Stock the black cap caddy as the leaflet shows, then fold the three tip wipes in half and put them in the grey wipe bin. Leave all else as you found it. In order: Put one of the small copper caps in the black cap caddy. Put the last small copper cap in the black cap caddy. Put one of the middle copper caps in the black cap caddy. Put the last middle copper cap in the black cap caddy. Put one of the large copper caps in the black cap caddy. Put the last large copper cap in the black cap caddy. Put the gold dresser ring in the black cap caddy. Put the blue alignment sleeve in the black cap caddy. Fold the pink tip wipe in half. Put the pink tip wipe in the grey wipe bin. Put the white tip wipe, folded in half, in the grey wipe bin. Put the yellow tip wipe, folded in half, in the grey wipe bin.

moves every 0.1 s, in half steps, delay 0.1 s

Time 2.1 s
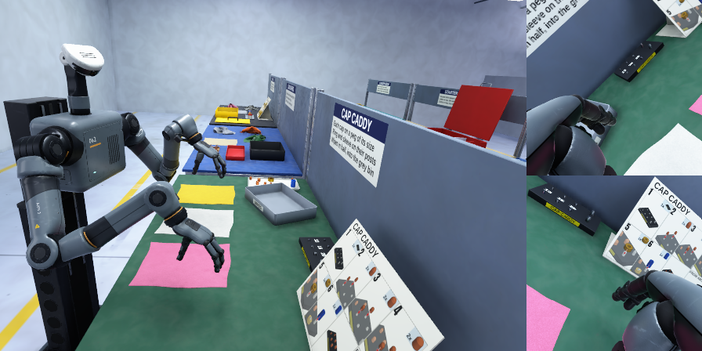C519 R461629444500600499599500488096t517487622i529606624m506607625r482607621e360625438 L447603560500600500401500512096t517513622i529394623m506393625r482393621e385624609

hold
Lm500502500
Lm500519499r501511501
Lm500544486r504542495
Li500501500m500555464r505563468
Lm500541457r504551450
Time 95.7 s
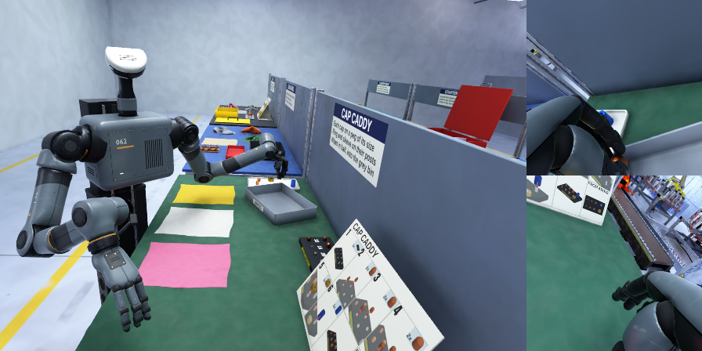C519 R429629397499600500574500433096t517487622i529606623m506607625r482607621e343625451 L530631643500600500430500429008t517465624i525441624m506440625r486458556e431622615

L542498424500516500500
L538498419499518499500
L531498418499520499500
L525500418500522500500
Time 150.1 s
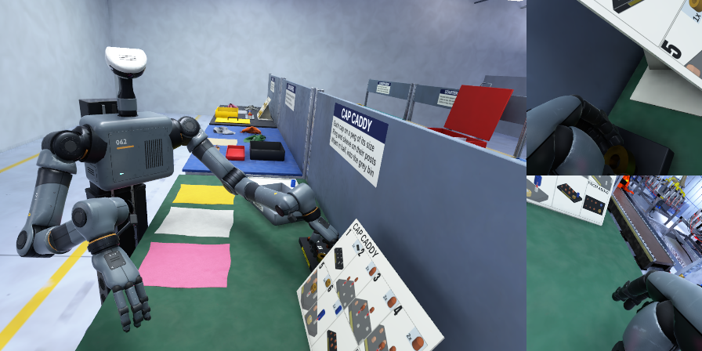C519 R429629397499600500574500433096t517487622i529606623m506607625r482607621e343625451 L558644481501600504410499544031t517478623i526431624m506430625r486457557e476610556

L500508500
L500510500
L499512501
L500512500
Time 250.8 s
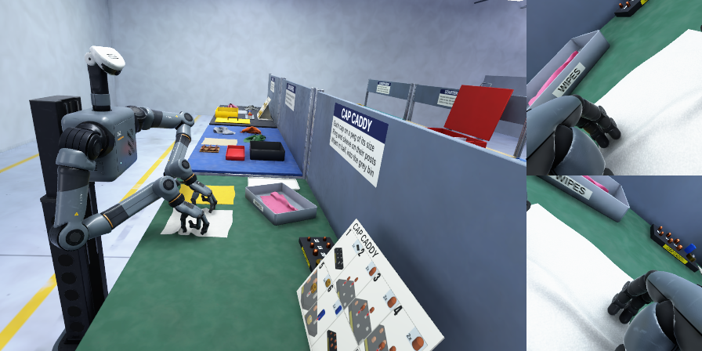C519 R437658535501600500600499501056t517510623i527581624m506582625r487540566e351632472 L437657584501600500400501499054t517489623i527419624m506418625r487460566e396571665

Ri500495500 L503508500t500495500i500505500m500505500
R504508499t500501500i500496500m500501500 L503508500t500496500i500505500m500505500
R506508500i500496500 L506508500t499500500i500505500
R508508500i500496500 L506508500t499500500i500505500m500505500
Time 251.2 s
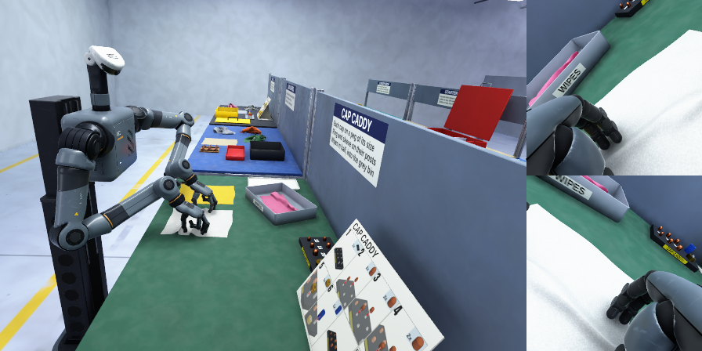C519 R438658535501600501600499501052t517509623i526575624m506581624r487540566e351632472 L438657584501600500400501499048t517487624i526425625m506421624r487460566e396571665

R508508500i500496500m500501500 L506508500t500499500i500504500m500499500
R508508500i500496500 L506508500t500499500i500505500
R508508500i500496500 L506508500
R510508499t500503500i500496500 L507508501i500505500
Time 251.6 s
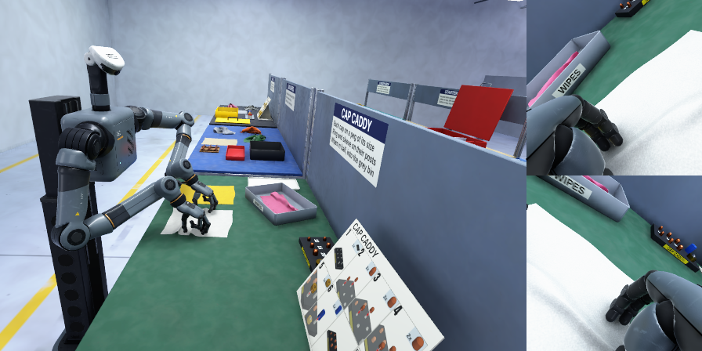C519 R438658535501600501600499501052t516507623i526571624m506580624r487540566e352632472 L439657584501600500400501499048t516490624i526429625m506422624r487460566e397571665

R510508499i500496500 L507508501i500505500
R508508500t500503500i500496500 L507508501i500505500
R508508500i500496500 L507508501i500505500
R510508499i500496500 Li499505500
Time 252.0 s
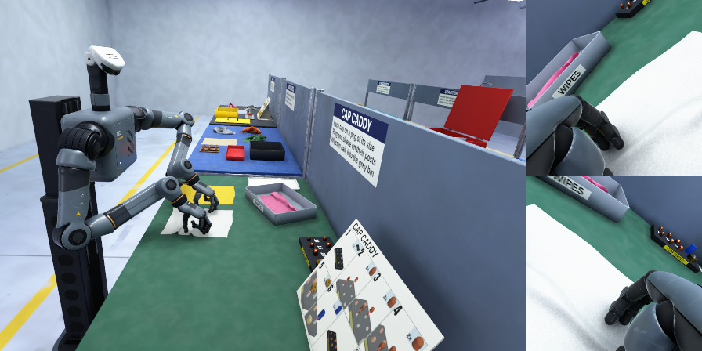C519 R440658535501600501600499501051t516505623i525566624m506580624r487540566e353632473 L440657584501600500400501499046t516490624i525434625m506422624r487460566e397571665

Ri500496500 L506508503i499505500
R507508499i500496501 L506508503i499506500
R507508499i500496500 L504508501i499506500
Ri500495500 Li499506499
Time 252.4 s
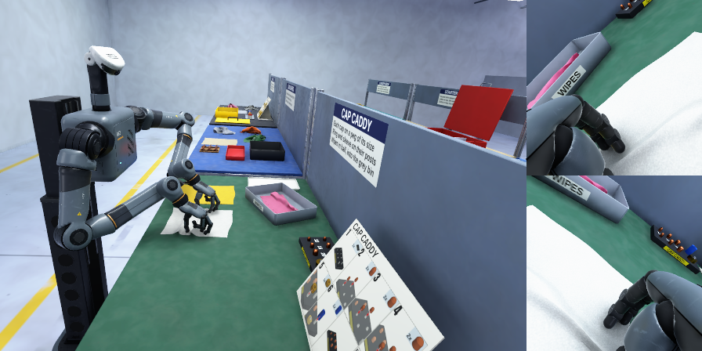C519 R441658535501600501600499501048t516506623i525561625m506580624r487540566e354632473 L442657584501600500400501499042t517489624i525439625m506421624r487460566e397571665

Ri499495500 Li499507499
Lt500496500i500503499m500501500
Rt501505500i500498499m500500501 Lt501488499i499507498m500505499r500500498
Rt501512500i500495498m500495500r500500499 Lt501480497i499510496m500509498r500500497
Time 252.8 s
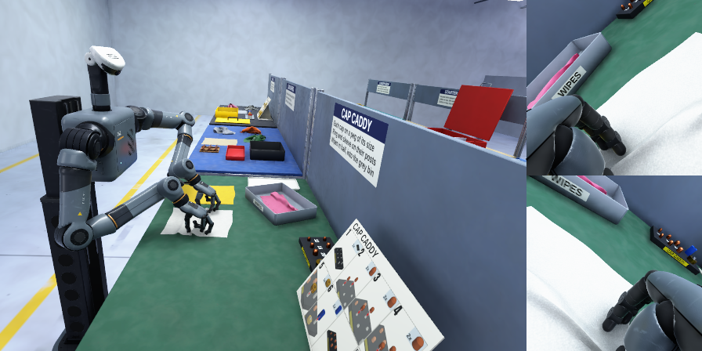C519 R441658535502600501600498501045t516508623i524558625m506581624r487540566e354632473 L442657584501600500400501499039t517487624i525441625m506421624r487460566e397571665

Rt501520499i499491497m500491499r500500497 Lt502478496i499513496m500510498
Rt502524498i499491497m500489498 Lt501482496i499512496m500508498r500500497
Rt501523497i499492498m500490498r500500497 Lt501487497i499507498m500506499r500500497
Rt502522496i499493498m500492498r500500497 Lt501491498i499507498m500505499
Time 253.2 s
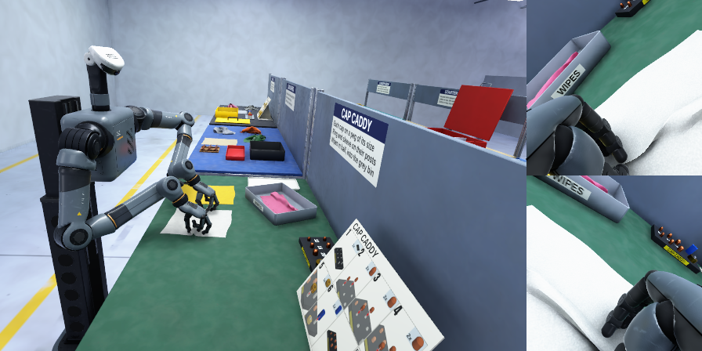C519 R440658535500600501600500501028t517517624i524549622m506572623r487540564e354632473 L441657584501600500400501499010t518468621i524451622m506432622r487460563e397571665

Rt502519496i499494499m500494499r500500497 Lt501491498i499508498m500505500r500500497
Rt502516496i499494499m500494499r500500497 Lt501489497i499509498m500504500
Rt501513497i499494499m500495500r500500497 Lt501488497i499510497m500504500r500499497
Rt501513497i499493498m500495500 Lt501487497m500504500
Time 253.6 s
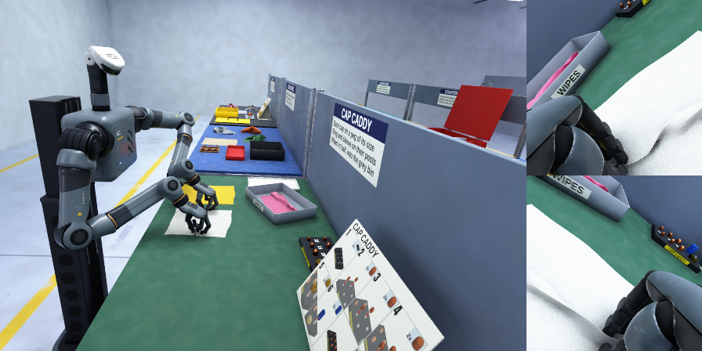C519 R441658535500600501600500501010t517529622i523544622m506564622r487540560e354632473 L441657584501600500400501499003t517466621i523454623m506438622r487459559e397571665

Rt501515497m500496500r500501498 Lm500504500r500499498
Rt502516496m500496499 Lt502489497m500504500r500499499
Rt502517496m500496500r500501499 Lt503488497r500499499
Rr500501499 Lm500503500r500499499
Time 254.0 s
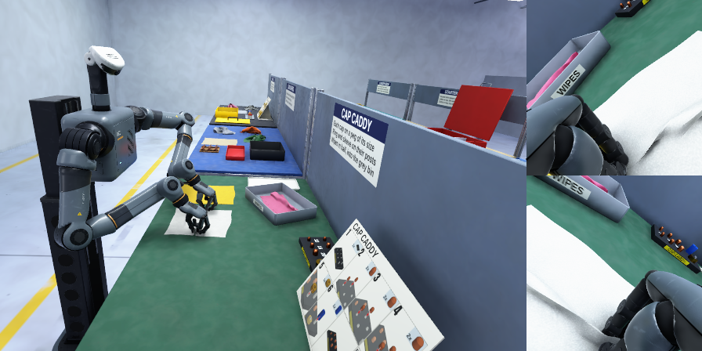C519 R441658535501600501600499501006t517529622i523544623m506559621r487541558e354632473 L441657584501600500400501499000t515463621i523455623m506443622r487458557e397571665

Rm500498500r500501499 Lt503487496
Rt502517495m500498499r500501499
Lm500502500
Rt502517495r500501500
Rm500499500 Lm500501499
R504506499 L503504503t504487496m500501499
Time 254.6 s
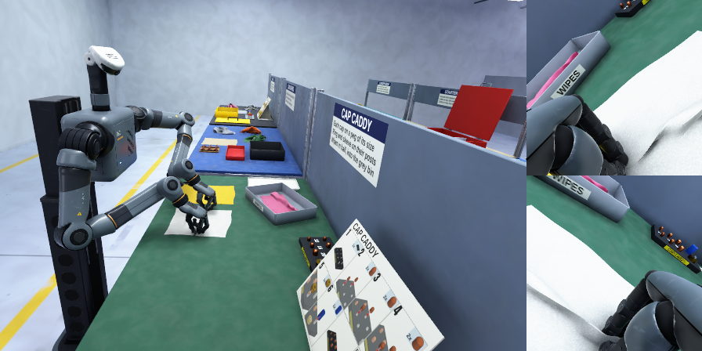C519 R441658535501600501600499501004t517530622i523545623m506555621r486543556e354632473 L441657584501600500400501499000t515462621i523455623m506446622r486457556e397571665

R506504497t502517495 L503502503
R504498499t502517495 L504496501
R504490499 L503490500
R503484500m500499500 L500484500m500501500
R500478500t502516495 L500478500
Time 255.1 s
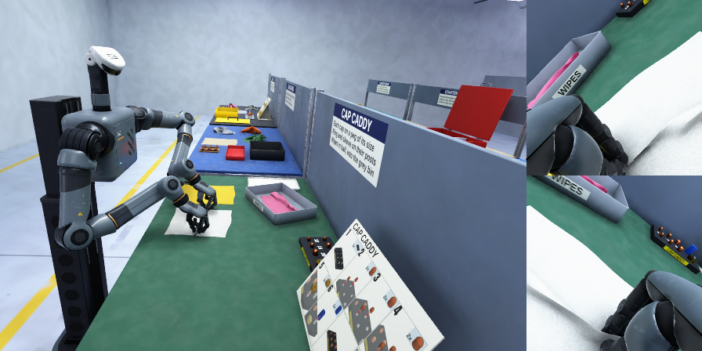C519 R441657535500600500600500501002t517533622i523547624m506555621r486543557e354632473 L442656584500600500400500499000t515461621i523454623m506446621r486457556e397571665

R500476500 L500478500
R500478500499500501500 L500478500
R500480500 L500480500t504488496
R500480500 L501482499501498501500e504484499
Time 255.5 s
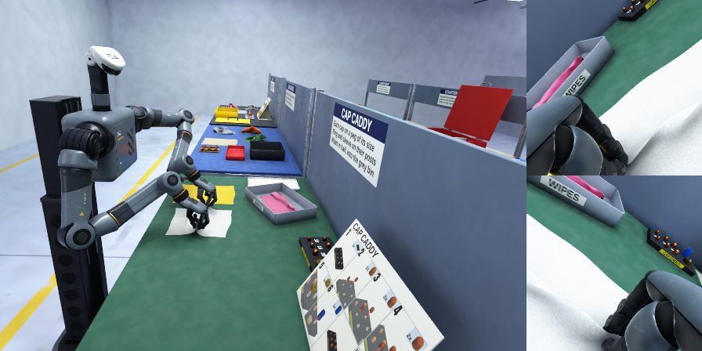C519 R441652535500600500600500501000t516534622i524548624m506554621r486543557e356633474 L442651584500600500400500499000t515461621i523454623m506446622r486457556e396568666

R500484500 L500486500e504486499
R501492499 L499492499m500501499e501490501
R500496500 L500496500e500498500
hold
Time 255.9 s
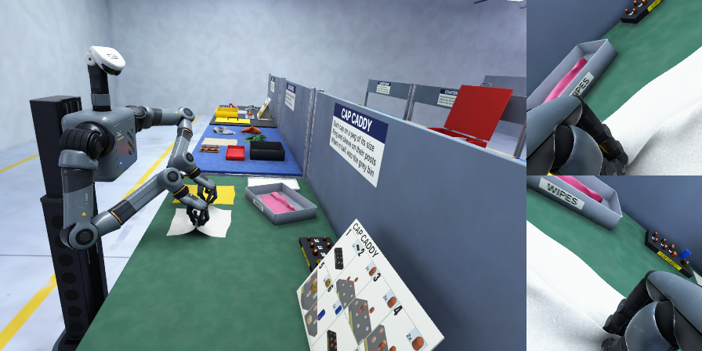C519 R441649535500600500600500501000t516534622i524548624m506554621r486543557e357633475 L442648584500600500400500498000t515460621i523454623m506446621r486457556e397565666

R500500500
hold
hold
hold
hold
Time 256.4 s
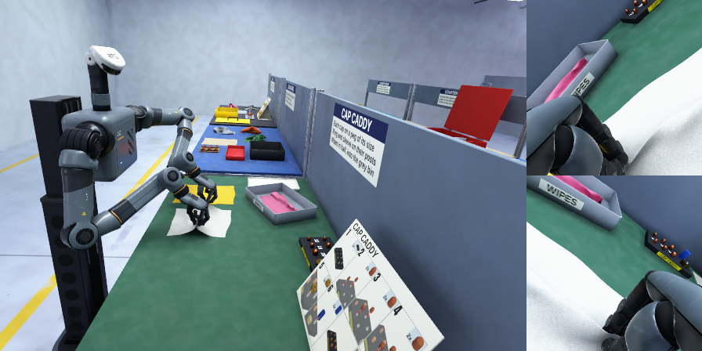C519 R441649535500600500600500501000t516534622i524548624m506554621r486543557e357633475 L442648584500600501400500498000t515460621i523454623m506446621r486457556e397565666

hold
R500496500 L500494500
R500488500 L500488500
R500478500 L500478500
R500468500 L501468499
R503460500 L504460499
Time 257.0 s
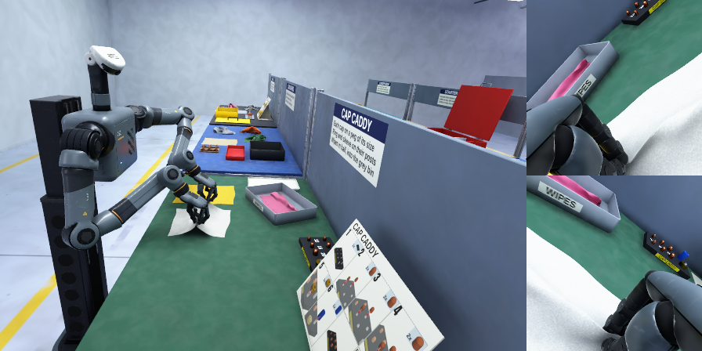C519 R441646535500600500600500501000t516534622i524548624m506554621r486543557e359633476 L442645584500600500400500498000t515460621i523454623m506446621r486457556e396564666

R506456500 L506458500
R506462500 L506462500
R506468500 L504468496499502501500e490502510
R506470500 L504472496e472560517
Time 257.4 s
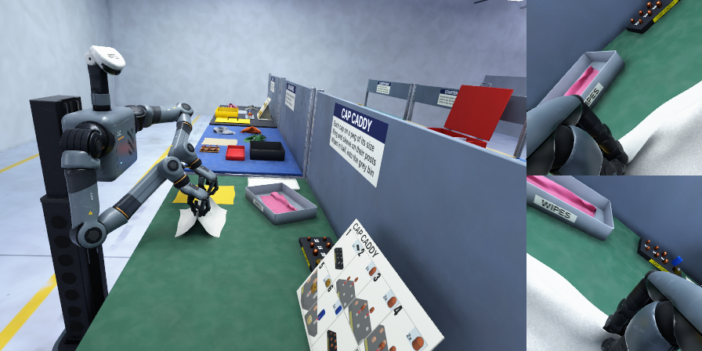C519 R442637535500600500600500501000t516535622i524548624m506554621r486543557e363633478 L443637584500600501400500498000t515460621i523454623m506446621r486457556e395559667

R507468501e530498507 L507470499e458610517
R507464501 L510466504501500499500e459614507
R511462500 L511462506e473582496
R513458499 L514460503e490544493
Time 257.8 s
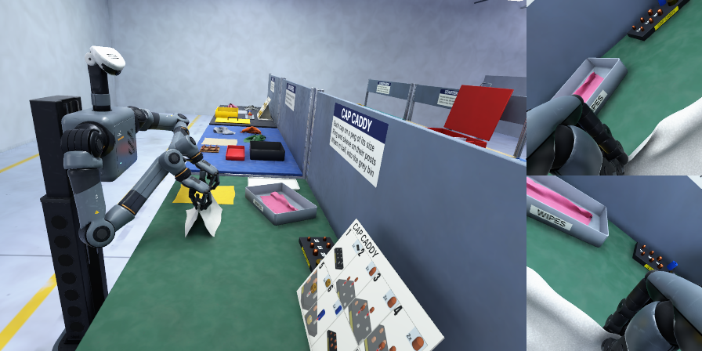C519 R444630535500600500600500501000t516535622i524548624m506554621r486543557e369633481 L444629584499600500400499499000t514460621i523454623m506446621r486457556e387577670

R516456499 L517458500e506514491
R520458500 L520460500e513494496
R524460501 L524460499
R527462501 L528462500
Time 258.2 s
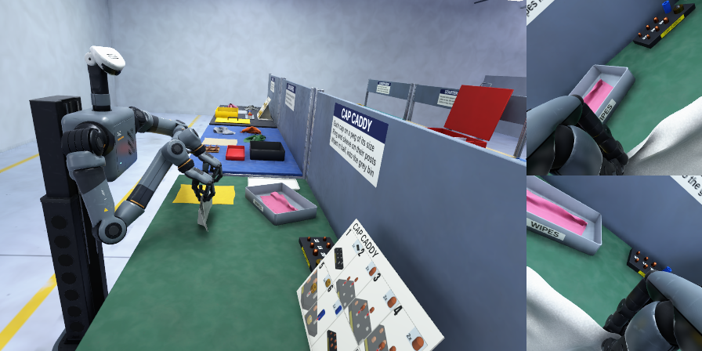C519 R447620535500600500600500501000t516535622i524548624m506554621r486543557e378632485 L448620584500600500400500499000t514460621i523454623m506446621r486457556e387582669

R528464500 L530464499
R531466500 L531466500
R534468500 L533468501
R535470501e541480507 L535468501499500499500
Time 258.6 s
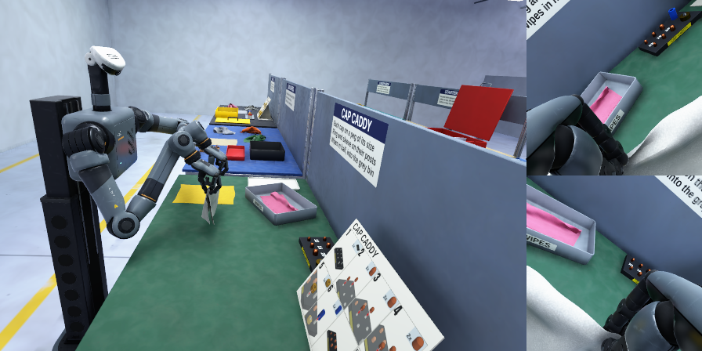C519 R454612535500600500600500501000t516535622i524548624m506554621r486543557e388629490 L454612584500600500400500499000t514459621i523454623m506446621r486457556e392579667

R534472500e542476494 L534472500
R533476498e538476487 L531476500
R525482500e531480486 L525482500
R516486499e521484484 L517488500
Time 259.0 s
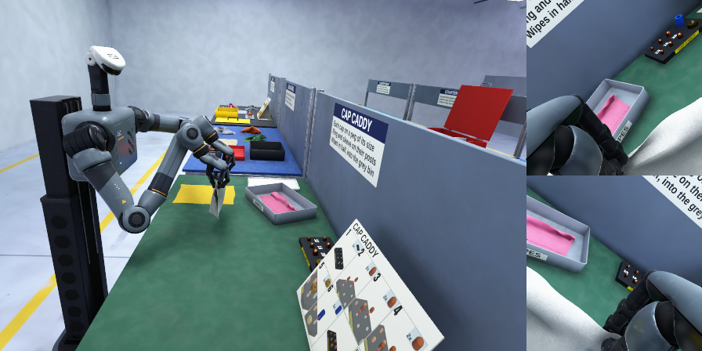C519 R461606535500600500600500501000t516535622i524548624m506554621r486543557e397624490 L462606585500600500400500499000t514459621i523454623m506446621r486457556e395577665

R508492500e511490489 L508494500
L503496500t505490496
Lt503505503i500498501m500495504r500502508
Lt503501503i500497501m500499504r500503511
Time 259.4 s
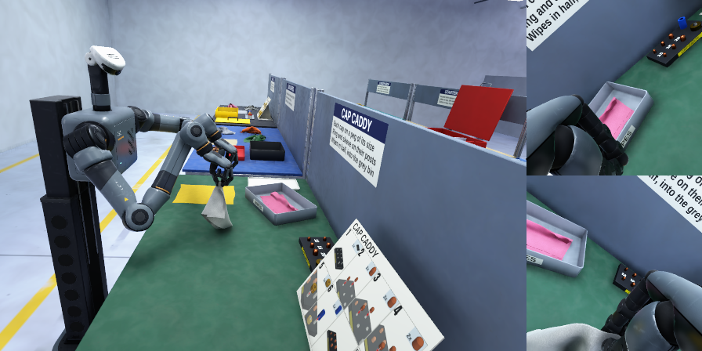C519 R464604535500600500600500501000t516535622i524548624m506554621r486543557e400622488 L464604584500600500400500499000t513459621i523454623m506446621r486457556e397576664

Li500495501
Lt503496501m500504500r500500504
Lt503495499i500499500m500503499
Lt503496499i500499500r500499498
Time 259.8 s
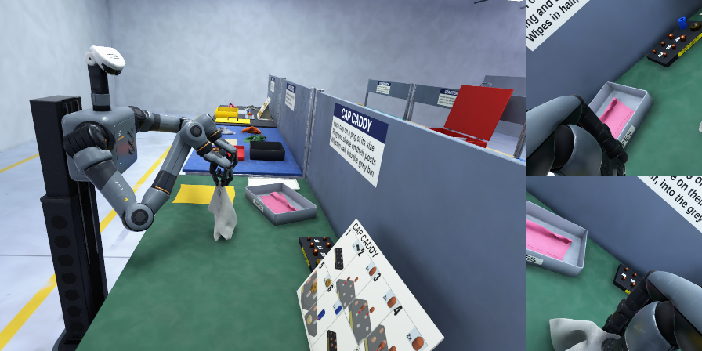C519 R464605535500600500600500501000t516535622i524548624m506554621r486543557e400622488 L464604584500600500400500499000t514461624i524452624m506445625r487460567e397576664

Lt503497499i500498500r500500498
Lt502497499i500498500r500500498
Li500498500
Li500498500r500500499
